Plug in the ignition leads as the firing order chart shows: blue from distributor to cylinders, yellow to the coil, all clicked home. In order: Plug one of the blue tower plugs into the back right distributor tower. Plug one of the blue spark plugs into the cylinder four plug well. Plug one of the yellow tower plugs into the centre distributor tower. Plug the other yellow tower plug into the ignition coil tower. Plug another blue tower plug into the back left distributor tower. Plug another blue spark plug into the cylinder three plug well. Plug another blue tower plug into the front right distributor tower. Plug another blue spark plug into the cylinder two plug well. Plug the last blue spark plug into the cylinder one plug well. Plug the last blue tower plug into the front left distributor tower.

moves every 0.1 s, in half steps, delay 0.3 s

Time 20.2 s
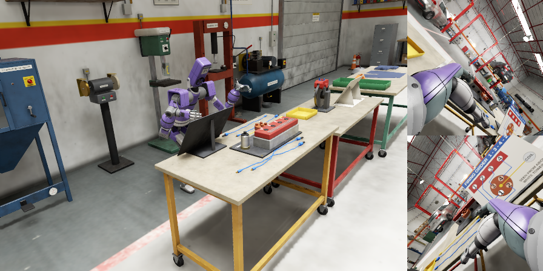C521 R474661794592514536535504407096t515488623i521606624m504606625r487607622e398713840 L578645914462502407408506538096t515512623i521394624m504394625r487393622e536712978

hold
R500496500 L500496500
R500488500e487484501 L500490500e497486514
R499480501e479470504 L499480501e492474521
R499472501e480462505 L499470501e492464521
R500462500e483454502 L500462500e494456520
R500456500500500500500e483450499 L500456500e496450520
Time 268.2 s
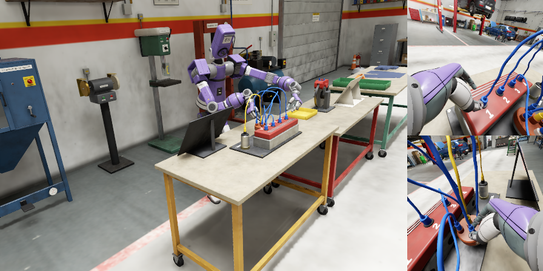C521 R588669759558576471443513419001t515535624i519558625m506544567r490538558e506656807 L644655758439571467452500588020t515478625i515428625m506457574r490460566e631615862

R502530501
R504528502
R504528502
hold
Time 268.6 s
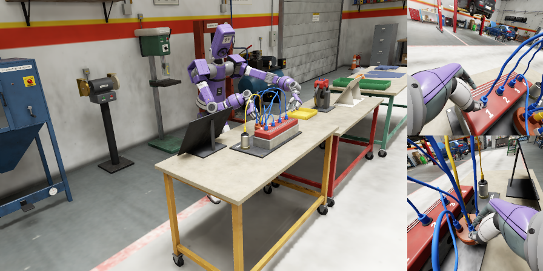C521 R588671759558576471443513419002t517534624i519558625m506544567r490538558e505657808 L644655758439571467452500588020t515478625i515428625m506457574r490460566e631615862

R505526503
hold
R504518502
R503510499 L504500497
R503502499
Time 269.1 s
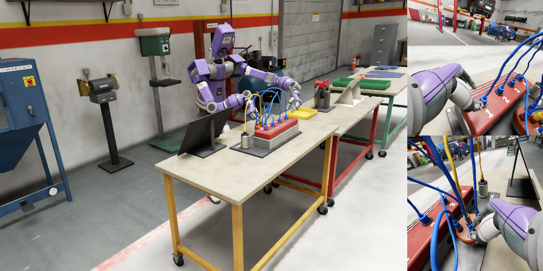C521 R588671759558575470443513419001t517534624i519558625m506544567r490538558e505657808 L644655758439571467452500588020t515478625i515428625m506457574r490460566e631615862

R503496499
R503496499
hold
R500498500
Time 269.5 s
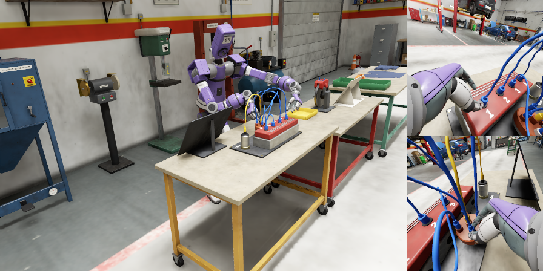C521 R588670759558577471443513419002t516534624i519558625m506544567r490538558e506657808 L644655758438571467452500588020t515478625i515428625m506457574r490460566e631615862

hold
Rt502515495i500485494
Rt501505499i500495499
Rt500499500i501500500
Rt501499500i501501500
Rt501499500i501502500
Rt501498500i500502500
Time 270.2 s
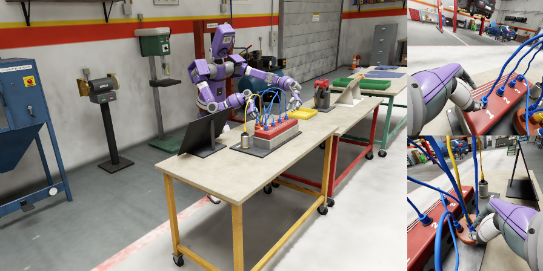C521 R588670759557577472443513419004t514533624i519559626m506544567r490538558e506656808 L644655758439571467452500588020t515478625i515428625m506457574r490460566e631615862

Rt501494500i500505500m500500501r500500501
Rt500494500i498506500m500500504r500501504
Ri497505500m500500506r500502506
Rm500500505
Rr500501504
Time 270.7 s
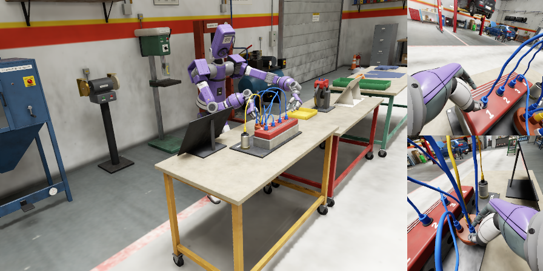C521 R588670759557577472443513419012t515527624i518565626m506544568r490538560e506656808 L644655758439571467452500588020t515478625i515428625m506457574r490460566e631615862

Ri499501500m500500502
R500500500
hold
R500498500
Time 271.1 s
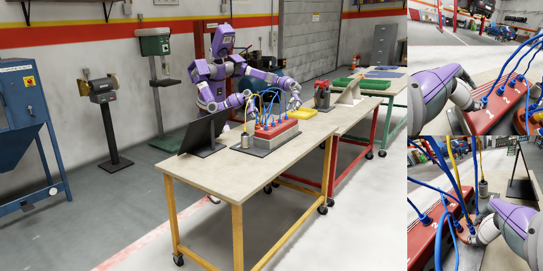C521 R588670759557577472443513419015t515526624i516567626m506543573r490540565e506656808 L644655758439571467452500588020t515478625i515428625m506457574r490460566e631615862

R491490504
R482480508
R472470505499492506500e478498481
R466464499498480512500
R467464493497472514500
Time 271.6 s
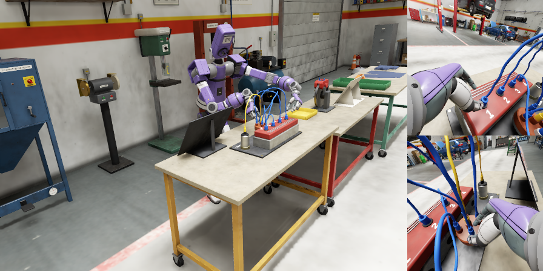C521 R586667760557577472443513419015t515526624i515568626m506543574r490540566e505657808 L644655758438571467452500588020t515478625i515428625m506457574r490460566e631615862

R470468488496470516500
R474470485496468516500
R475472484498468515500
R477472476497466514500
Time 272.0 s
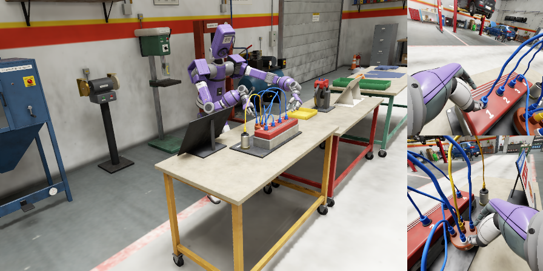C521 R579660759554582480458505410015t515526624i515568626m506543574r490540566e498655801 L644655758438571467452500588020t515478625i515428625m506457574r490460566e631615862

R483476468498466512500
R487480461500464509500e463470459
R488482455501464507500
R490484451502466505500
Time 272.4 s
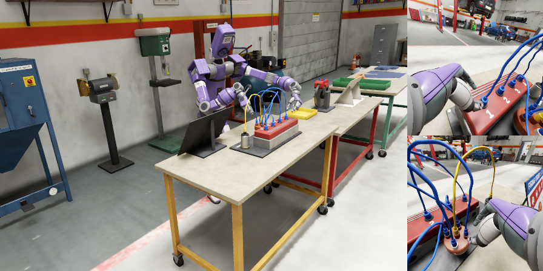C521 R574654754548587491482500402015t515526624i515568626m506543574r490540566e491651793 L644655758438571467452500588020t515478625i515428625m506457574r490460566e631615862

R495486451500464504500
R502494455500464504500
R511504460501464503500
R519514469500464500500
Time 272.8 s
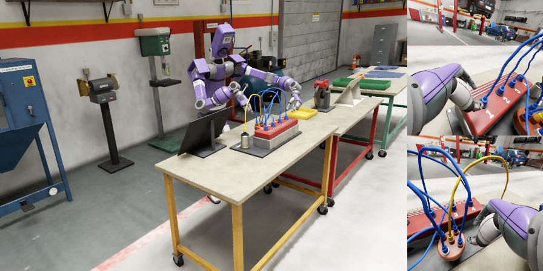C521 R572651744544590504509500400015t515526624i515568626m506543574r490540566e484644785 L644655758438571467452500588020t515478625i515428625m506457574r490460566e631615862

R527520476498464499500
R534524484500464500500
R537526491501464498500
R540528494501464498500
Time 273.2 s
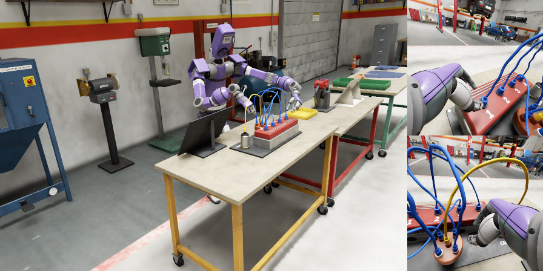C521 R576653738540590516536500407015t515526624i515568626m506543574r490540566e483639781 L644655758439572467452500588020t515478625i515428625m506457574r490460566e631615862

R538528498501464498500
R532524504499468497500
R525522509498474499500
R518520510500480500500
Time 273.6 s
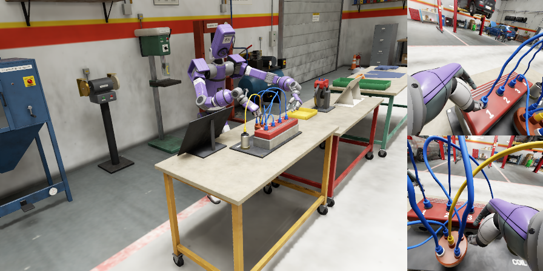C521 R584659736534590527561501421015t515526624i515568626m506543574r490540566e490636779 L644655758439572467452500588020t515478625i515428625m506457574r490460566e631615862

R514512508500486500500
R507506504
hold
hold
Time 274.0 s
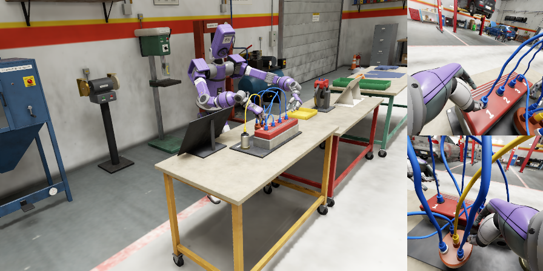C521 R588663738530590532573500432015t515526624i515568626m506543574r490540566e494635779 L644655758439571467452500588020t515478625i515428625m506457574r490460566e631615862

hold
hold
R504506505500496500500t500503499i500496499
R507510508500492500500t501510498i501490498m500500498r500501498
R510512510500490500500t500504499i500496499m500501500r500501500
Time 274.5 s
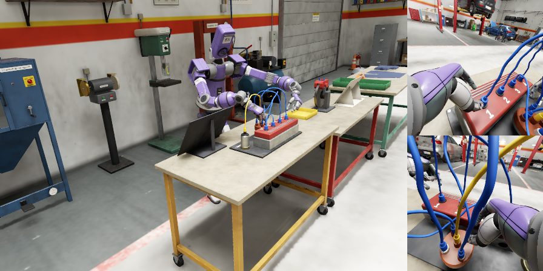C521 R588663739530590532573500432015t515526624i515568626m506543574r490540566e494635779 L644655758439571467452500588020t515478625i515428625m506457574r490460566e631615862

R510510508500490500500t501509498i501492498m500500498r500500498
R505506503t500496501i499504501m500500501r500500501
R502502501
Rm500500502
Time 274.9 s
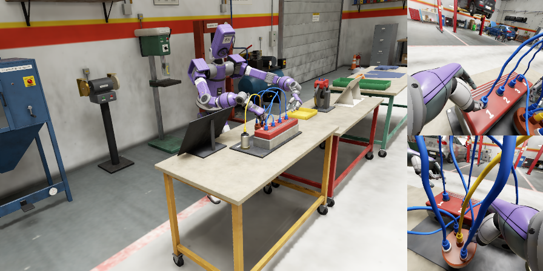C521 R590665741528590534578500437005t516533623i516561624m506544573r490541565e496635780 L644655758438571467452500588020t515478625i515428625m506457574r490460566e631615862

hold
Rt500502500i500498500
Rt499505500i500496500
Ri500496500
Rt500504500i500496500
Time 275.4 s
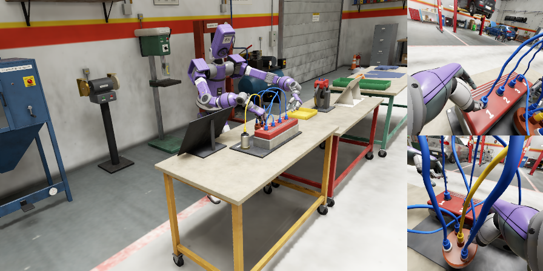C521 R590665741527590534578500438011t515528624i515565625m506544574r490541566e497635780 L644655758438571467452500588020t515478625i515428625m506457574r490460566e631615862

Rt500503500i500496500
Rt500503500i500495500
Rt500503500i500495500
Rt501500500i500499500
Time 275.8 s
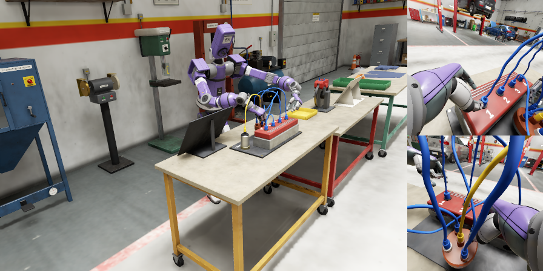C521 R590665741527590534578500438003t515534624i516560625m506544574r490541566e496635780 L644655758439571467452500588020t515478625i515428625m506457574r490460566e631615862

Rt501507498i501493497m500500499r500500499
Rt502514495i503486494m500500497r500500497
Rt502518493i503483492
Ri503484493m500500497r500500497
Ri503483493m500500497r500500497
Rm500500497
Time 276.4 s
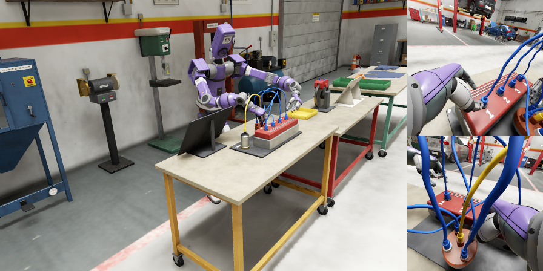C521 R590666741527590534578500437000t515536624i517556625m506544572r490541564e496635780 L644655758438571467452500588020t515478625i515428625m506457574r490460566e631615862

Rm500500497r500500497
hold
R500502500m500500497r500501497
R500506500
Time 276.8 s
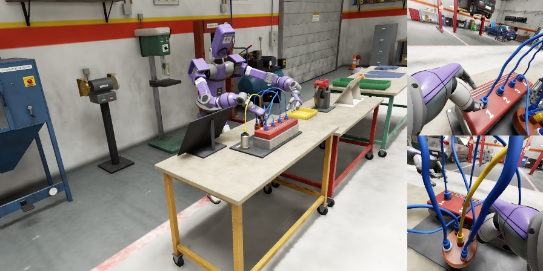C521 R590666741527590534578500438000t515537624i516556625m506544569r490541560e496635780 L644655758439571467452500588020t515478625i515428625m506457574r490460566e631615862

R500508500m500500497r500501498
R500512500
R500516500m500501498r500501499
R499518502
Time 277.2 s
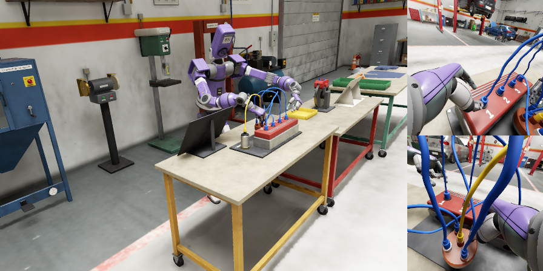C521 R590666741528590534578500438000t515537624i516556625m507544566r490542557e496635780 L644655758439571467452500588020t515478625i515428625m506457574r490460566e631615862

R499520502
R499520502
hold
hold
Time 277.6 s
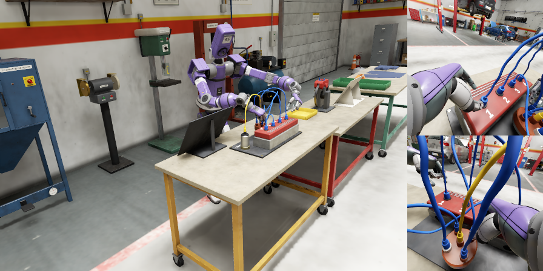C521 R590666740528590534578499437000t516537623i516556625m507545564r490543556e497635780 L644655758439571467452500588020t515478625i515428625m506457574r490460566e631615862

R499520502
R499518502
R501514503
R501508503
R501504503
R499500502
hold
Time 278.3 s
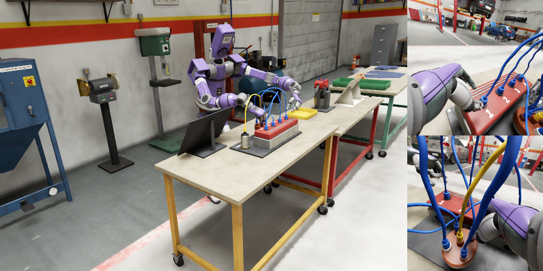C521 R590666740528590534578499437000t516537623i516556625m507545563r490543556e497635780 L644655758438571467452500588020t515478625i515428625m506457574r490460566e631615862

hold
Rt500512496i502487495m500500499
Rt500504499i501496499m500500499
Rt500499500i500501500m500500501
